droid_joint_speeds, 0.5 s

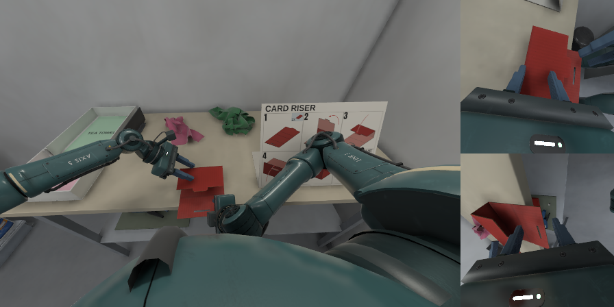R joints 62 30 -107 138 -163 94 31, 314 -58 30, 56 13 -82, -82 22 -53, 59. L joints 75 29 -92 83 -64 55 116, 470 -9 72, -16 -66 -74, -97 25 -2, 46. Torso joints 398. Base. Head -20 46. Camera 104 -27 508, 66 -24 -72, -34 -94 0

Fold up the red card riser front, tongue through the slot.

[0.02, -0.01, -0.10, -0.17, -0.05, -0.19, 0.02, 0.68, -0.01, -0.01, 0.00, -0.01, 0.00, 0.00, -0.01, 0.58, 0.003, 0.000, 0.000, 0.000, 0.00, 0.00]
